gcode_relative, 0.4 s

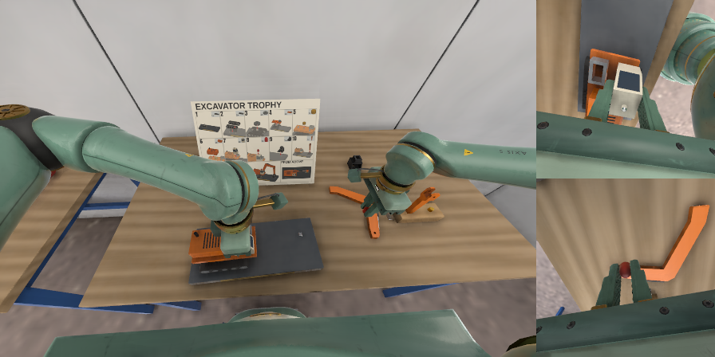R 373 -298 108, 0 0 -100, 100 0 0, 15. L 289 47 142, -1 0 -100, -100 -5 1, 32. Base. Camera 140 -4 555, 63 -3 -78, -5 -100 0

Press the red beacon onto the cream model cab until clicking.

T1 G91 G1 X0.0 Y0.0 Z0.0 A0.0 B0.0 C0.0 S0.0
T2 G91 G1 X0.6 Y-0.1 Z-7.5 A0.0 B0.0 C0.0 S22.3
